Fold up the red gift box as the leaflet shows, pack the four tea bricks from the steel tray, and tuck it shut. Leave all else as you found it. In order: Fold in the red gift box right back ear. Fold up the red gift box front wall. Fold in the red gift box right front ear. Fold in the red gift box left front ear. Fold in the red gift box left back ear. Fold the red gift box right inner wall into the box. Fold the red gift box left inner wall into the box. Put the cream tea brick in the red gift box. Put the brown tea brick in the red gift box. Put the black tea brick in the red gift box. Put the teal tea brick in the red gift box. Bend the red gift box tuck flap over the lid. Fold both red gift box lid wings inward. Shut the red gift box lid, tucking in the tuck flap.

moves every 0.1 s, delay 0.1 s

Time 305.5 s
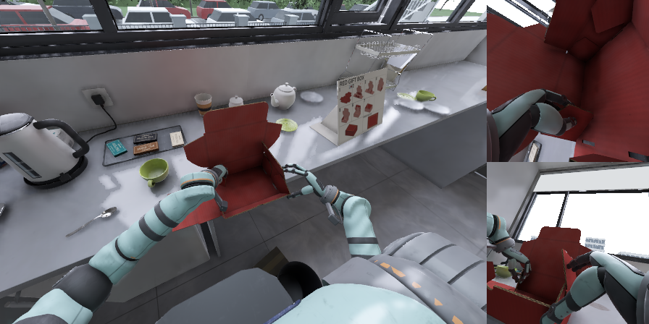C548 R545609328414547521477428566080t513489603i518583606m503589605e587618234 L487620336486595529459521411000t515459602i526451604m503448603e430603256 E475542

R498499500505500501500t500505501i500499500m500495500e500500500 Lt505482491i491517491
R497500500508499502500i500498500m500495500e501500501
R496499500510499503500t499499500m500495500e500500502
R496499500511499503500t499504501i501499500m500499500e498501502
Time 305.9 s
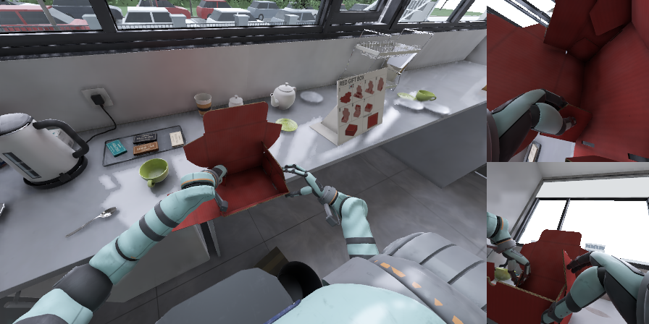C548 R544609328412541525479421558077t514493604i517581606m503584605e586618234 L487620336486595529459521411000t514458602i520449604m503448604e430603256 E475542

R496498500511499503500t499509502i501497501m500499500e493504504
R495498500510499503500t499516503i501494501m500498500
R495498500510499503500t499510502i501496501m500499500
R495499500511499503500t500505500m500499500 Lt508483491
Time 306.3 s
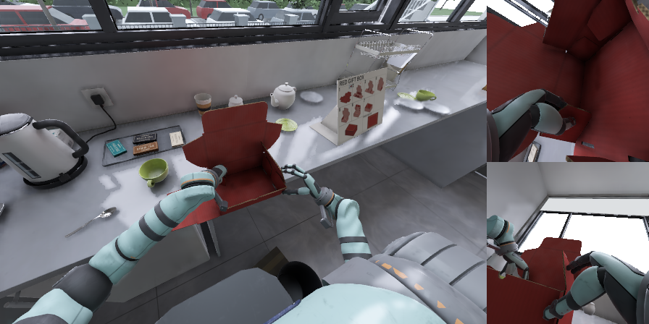C548 R543608329410533530483412545067t513501606i517579606m503582605e582620236 L487620336486595529459521411000t513458602i519449604m503448604e430603256 E475542

R495499501511499503500
R495499501510497501500t500502500m500499500
R494499501506490497500t499504500i501497500m500498500
R493499501503484492500t499506500i501496500
